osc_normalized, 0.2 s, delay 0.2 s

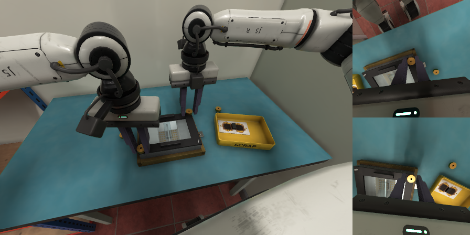R 449 -194 73, 0 0 -100, -18 -98 0, 33. L 361 -5 73, 0 0 -100, 36 93 0, 23. Base. Camera 144 -28 405, 64 -24 -73, -36 -93 0

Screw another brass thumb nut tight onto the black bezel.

[-0.002, -0.002, -0.003, 0.008, 0.001, 0.362, 0.78, 0.000, 0.000, 0.000, 0.001, 0.000, -0.358, 0.48, 0.000, 0.000, 0.000]
